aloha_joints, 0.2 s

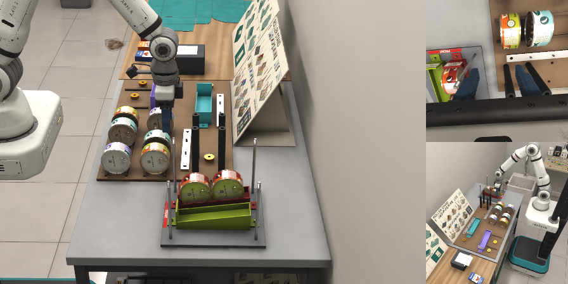R joints 1 21 121 -1 37 0, 497 -6 194, 0 -1 -100, 1 100 -1, 57. Torso joints 610. Base. Camera 616 -1439 1044, 0 84 -54, 100 0 1
[0.012, 0.375, 2.116, -0.009, 0.646, 0.001, 0.52, 0.610, 0.000, 0.000, 0.000]

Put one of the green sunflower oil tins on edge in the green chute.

[-0.044, 0.396, 2.216, -0.005, 0.529, 0.053, 0.52, 0.610, 0.000, 0.000, 0.000]
